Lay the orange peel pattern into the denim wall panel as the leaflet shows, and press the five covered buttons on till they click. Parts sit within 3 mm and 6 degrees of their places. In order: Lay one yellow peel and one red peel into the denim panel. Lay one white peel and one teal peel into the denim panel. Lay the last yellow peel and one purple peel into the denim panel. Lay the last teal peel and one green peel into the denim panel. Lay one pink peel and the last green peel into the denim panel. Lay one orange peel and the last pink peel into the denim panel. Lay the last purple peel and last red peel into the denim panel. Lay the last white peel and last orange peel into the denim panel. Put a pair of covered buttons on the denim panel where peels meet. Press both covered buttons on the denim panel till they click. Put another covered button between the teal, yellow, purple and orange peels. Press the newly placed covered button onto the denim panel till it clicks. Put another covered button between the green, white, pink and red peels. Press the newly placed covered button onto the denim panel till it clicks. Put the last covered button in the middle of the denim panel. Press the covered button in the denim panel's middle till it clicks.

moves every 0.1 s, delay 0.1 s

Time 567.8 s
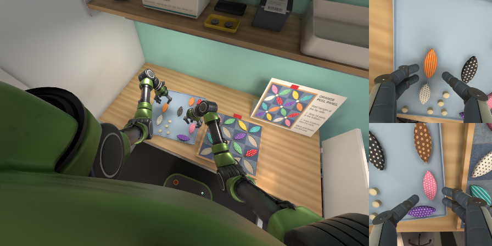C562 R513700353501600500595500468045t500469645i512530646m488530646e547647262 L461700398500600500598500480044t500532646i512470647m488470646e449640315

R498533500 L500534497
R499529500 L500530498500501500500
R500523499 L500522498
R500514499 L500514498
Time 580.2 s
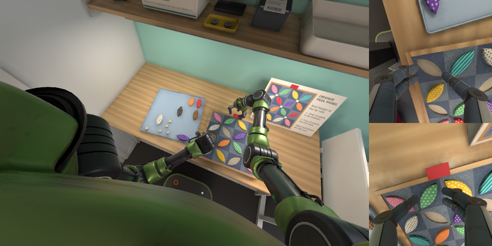C562 R587700371500600500585500447045t500468646i512530647m488530646e573635280 L532699314500600500559500580045t500531645i512469647m488470647e445655262

B503502510
L500499499 B507505525
B512508542
B516510555
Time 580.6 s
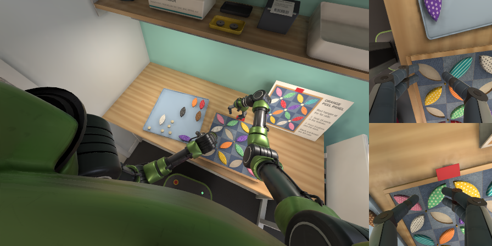C562 R586699372500600500585500447045t500468646i512530647m488530646e574635280 L532699315500600500559500580045t500531645i512469647m488470647e445655263

B519512564
B519513566
B518512562
B515510553
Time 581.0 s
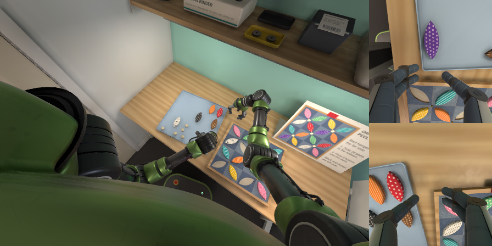C562 R586700371500600500585500447045t500468646i512530647m488530646e575635277 L532699314500600499559501580045t500531645i512469647m488470647e446655261

B511507540
B506504522
hold
hold
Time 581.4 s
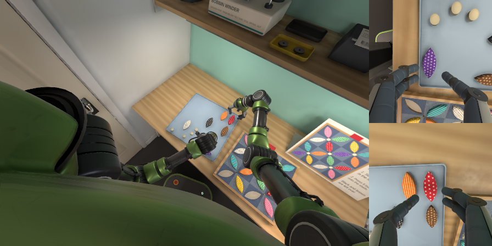C562 R587700370500600499585500447045t500468646i512530647m488530646e574635279 L533699313500600499559500580045t500531645i512469647m488470647e446655261

hold
hold
hold
hold
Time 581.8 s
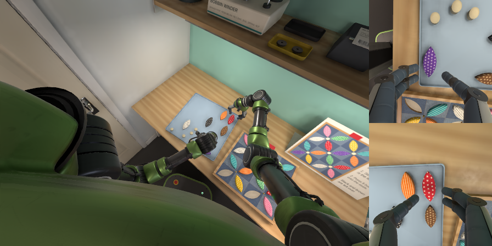C562 R587699371500600500585500447045t500468646i512530647m488530646e573635281 L532699314500600500559500580045t500531645i512469647m488470647e445655262

hold
hold
hold
R497511499500501500500 L499510498500499500500
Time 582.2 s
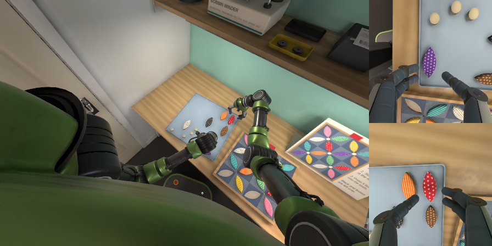C562 R587699371500600500585500447045t500468646i512530647m488530646e573635280 L533699314500600500559500580045t500531645i512469647m488470647e445655262

R495523499500502500500 L499521498501498500500
R495532499 L499528498
R497532499 L499528499
R498527499 L499522499
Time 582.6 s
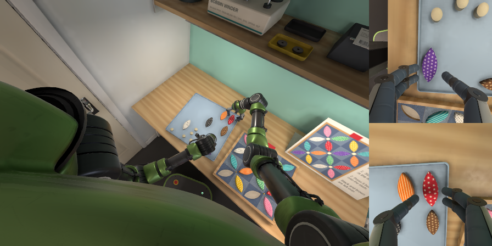C562 R585708371500600499584500445045t500468646i512530647m488530646e573635281 L533706314500600500558500581045t500531645i512469647m488470647e445655262

R499519499 L499516499
R499510499 L499509499
R499504499 L500505500
R499502499 L504502506
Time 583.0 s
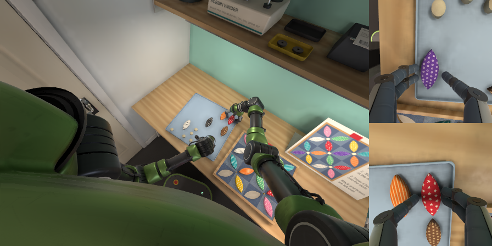C562 R585714371500600500584500445045t500468646i512530647m488530646e574633283 L532712314500600500558500581045t500531645i512469647m488470647e444654261

R499500500 L509500512
R499500500 L510499514
L507499510
L502501502
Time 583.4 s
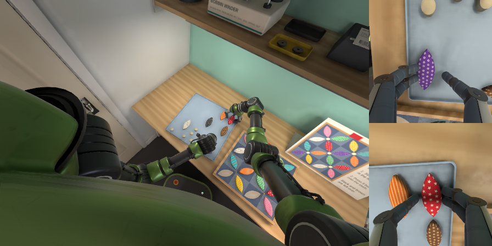C562 R585715371500600500584500445045t500469646i512530647m488530646e574633284 L535712317500600500558500581045t500531645i512469647m488470647e448655263

L497502496
L495504494
L496506495
L498505497
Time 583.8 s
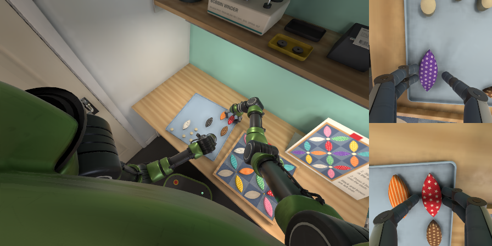C562 R585715371500600500584500445045t500469646i512530647m488530646e574633283 L535713317500600500558500581045t500531645i512469647m488470647e448655263

L499504498
hold
L500501499
hold
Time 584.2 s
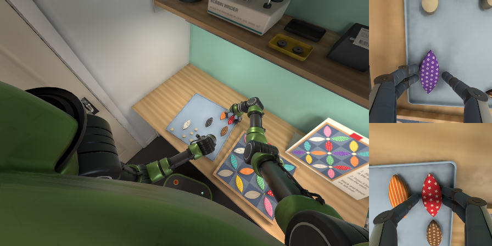C562 R585715371500600500584500445045t500469646i512530647m488530646e574633283 L534715316500600500558500581045t500531645i512469647m488470647e447655263

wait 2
Rt500506500i500495500m500495500 Lt500495500i500505500m500505500
hold
Ri500495500 Lt500495500i500506500m500505500
Rt500501499i500499500m500500501 Li500502499
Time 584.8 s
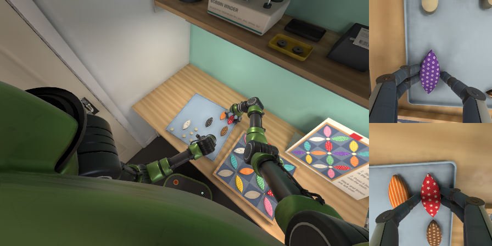C562 R585715371500600500584500445037t500473646i512527647m488527646e574633283 L534715316500600500558500581037t500527645i512473647m488473647e447655263

Rt500508498i500495499m500495499 Lt500490497i500508498m500508498
Rt500515495i500490497m500490497 Lt500483494i500513496m500513496
R499494499t500518494i500487496m500486496 L499494499t500483494i500514496m500513496
R499485499t500515495m500488496 L499485499
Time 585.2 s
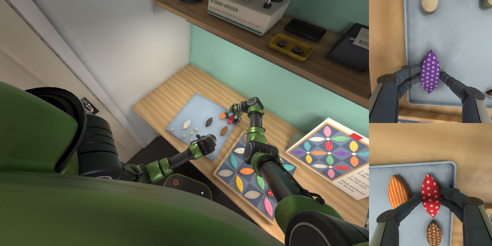C562 R585715371500600500584500445033t500476645i512526646m488526646e574633283 L534715316500600500558500581033t500524645i512474646m488475646e447655263

R495474497501495500500m500487497 L496475505500494500500t500486496i500513497
R487467494501486500500t500513496m500488497 L491468516500484500500m500512497
R478467491500475500500i500488497 L485468528500473500500t500487496
R470473489500466500500 L480473537500465500500i500512497
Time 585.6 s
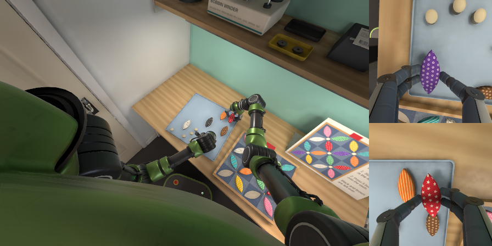C562 R582706370500600501589501454033t500476645i512525646m488526646e572635281 L533706320500600500549500587032t500524645i512474646m488475646e448655263

R466481488499461500500 L478481542500460500500m500511497
R464488487499459500500 L476488545500458500500t500488496
R469493488499464500500 L479493539500462500500
R476496491500473500500t500512496m500489497 L484496529501472501500
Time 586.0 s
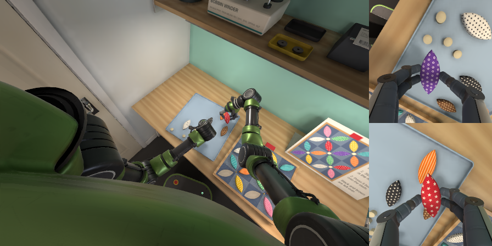C562 R571700366500600500600500498033t500476645i512525646m488526646e569635281 L525700335501600500503500600033t500525644i512475646m488475646e453655266

R486498494500484500500t500512497 L491498516501483501500
L495499507
R497499498499497501500
hold
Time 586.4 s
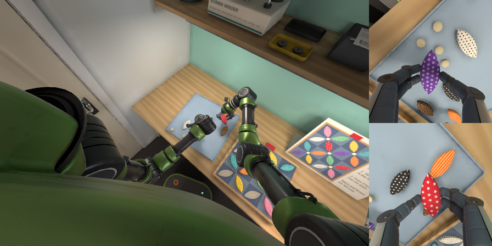C562 R566699364500600501598499517033t500475645i512525646m488526646e566635282 L522699340500600500483500598033t500525644i512475646m488475646e457654270

hold
hold
Rt500512497i500490498m500490498 L500500499 B498498500
R500499499 B492491498
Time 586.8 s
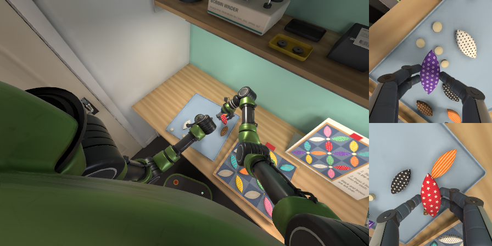C562 R566699364500600500598500518033t500475645i512525646m488526646e566634283 L522699341500600500483500598033t500525644i512475646m488475646e458654270

B484482495
Rt500511497i500490497 B476473492
Rt500510497m500491498 B469465490
Ri500491498 B463458488
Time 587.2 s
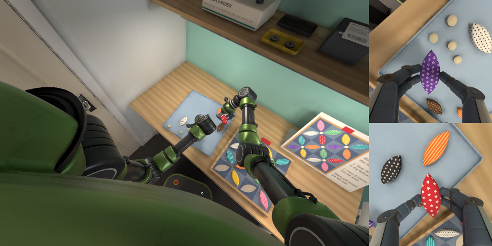C563 R567699363500600500598500518033t500475645i512525646m488526647e566635283 L522699339500600500483500598033t500525644i512475646m488475646e457654270

Rt500509498m500492498 B459454487
B457453487
B457453487
Ri500492498 B459454487
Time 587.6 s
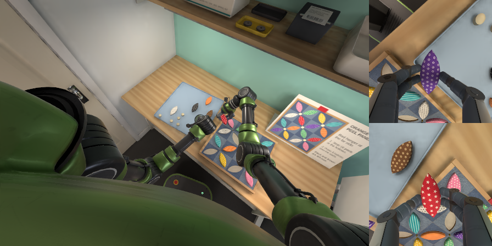C562 R566699364499600500598501518033t500475645i512525647m488526646e564634287 L521699340500600500483500598033t500525644i512475646m488475646e455654273

Rm500493498 B462458488
Rt500509498 B467464490
B474471492
R498500501500500499500 B482479494
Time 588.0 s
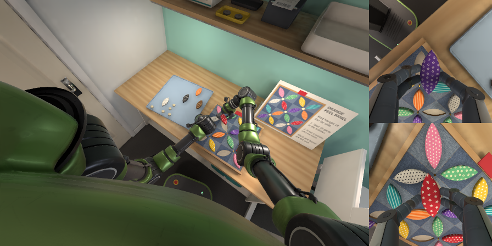C562 R566699365499600500598501518033t500475645i512525647m488526646e564634287 L521699341500600501483499598033t500525644i512475646m488475646e456654273

B491489496
Rt500508498i500493498
hold
Rm500494499
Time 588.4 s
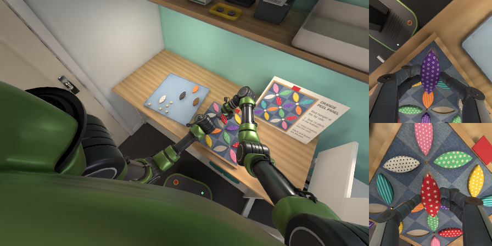C562 R566700365500600500598500518033t500475645i512525647m488526646e566634284 L521699341500600500483500598033t500525644i512475646m488475646e457654271

hold
hold
hold
R500499499
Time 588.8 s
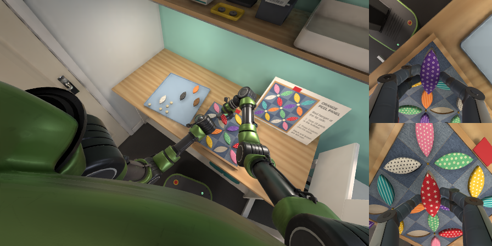C562 R566699364500600500598500518034t500475645i512525646m488526647e566635283 L522699340500600500483500598033t500525644i512475646m488475646e457654270

hold
hold
hold
hold
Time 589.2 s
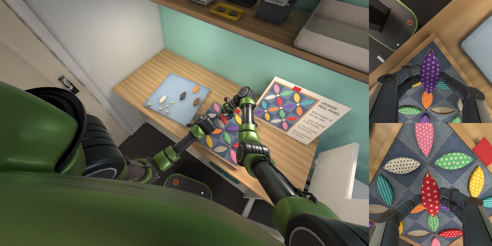C562 R566700364500600500598500518034t500475645i512525646m488526647e566634283 L522699340500600500483500598033t500525644i512475646m488475646e458654270

hold
R499509498505502501500 L500509499499501505500
R498518499509503502500 L500519500498501509500
R498526498509503502500 L500526500498501509500
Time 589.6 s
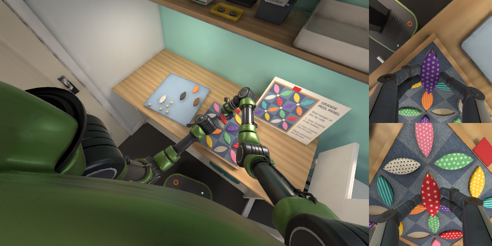C562 R566701365499600503599500517034t500475645i512525646m488526647e566635283 L522701341497600500483500599033t500525644i512475646m488475646e458654270

R499525499507502501500 L500526499499501506500
R499521499 L499521499
R499515499 L499515499
R499508499 L499508499
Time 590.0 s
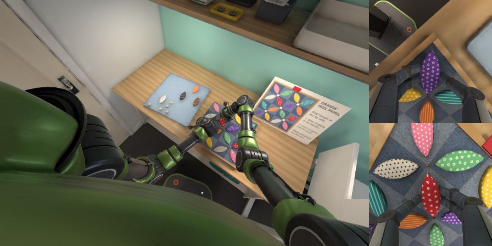C562 R565710365498599510599500515034t500475645i512525646m488526647e566638278 L521710341490599498484500599033t500525644i512475646m488475646e461654272

L500504500
R500501498 L501501500
R500500496 L502500500
hold
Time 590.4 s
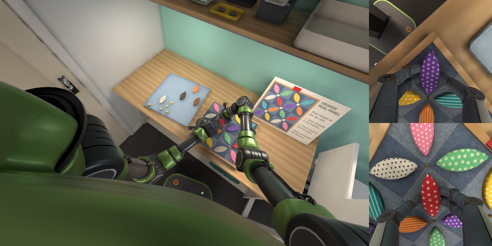C562 R566711364498599511599500515034t500475645i512525646m488526647e566638278 L522711341490599498484500599033t500525644i512475646m488475646e461654272

L501499499
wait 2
R500499499
Rt500506499i500495499m500495499 Lt500491498i500509498m500509498
R500500499t500502500i500498500m500498500 L500500499t500497499i500503499m500503499
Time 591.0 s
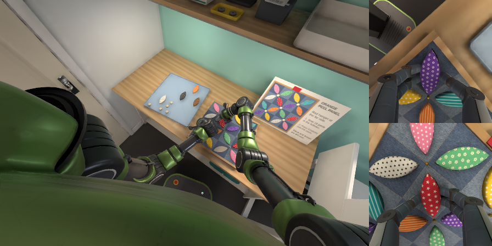C562 R566711364498599511599500515034t500475645i512525646m488526647e566638278 L522711341490599498484500599033t500525644i512475646m488475646e462654272

Rt500499500i500501500m500501500 Lt500501500i500499500m500499500
Rt500498500i500502500m500502500 Lt500502500i500498500m500498500
R499498499t500497500i500504500m500504500 L499497500t500503500i500497500m500496500
R499491499498500500500t500496500i500504500m500505500 L499491500501500498500i500497500
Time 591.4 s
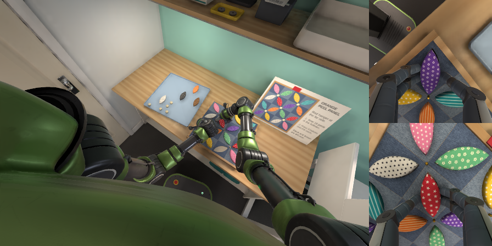C562 R566712364498599511599500515037t500473646i512527647m488527647e566638278 L522711341490599498484500599037t500527645i512473647m488473646e462654272

R501483500496502499500 L498484501501498497500t500502500
R509476506494511500500m500502500 L495477509502491495500t500502500i500498500m500498500
R517474511494522500500 L491474520502482494500t500502500
R527476517495534501500 L487476532502473494500t500502501
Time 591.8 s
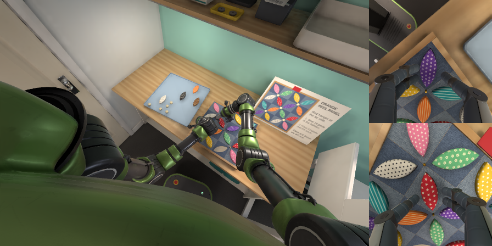C562 R567706365499600506600500507044t500469646i512530647m488531647e566637279 L522706343494600499478499598042t500530645i512470647m488470646e461654272

R532481520496541501500 L484482540501467496500
R535488521497545501500 L483488544501464498500
R535492521498545500500 L483492542501465499500
R528496516499536500500 L486495533501472500500
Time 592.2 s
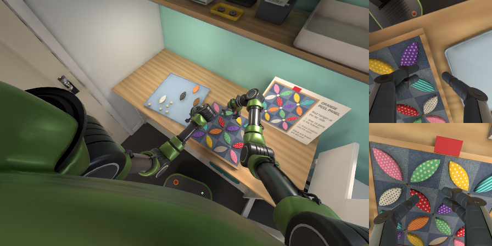C562 R579700372499600500591501459044t500469646i512530647m488531647e570635282 L516700357500600500442500582044t500531646i512470647m488470646e466652279

R518497510500524499500 L490497522501481500500
R508498505501512499500
L497499503500496500500
R500499499 L499499500
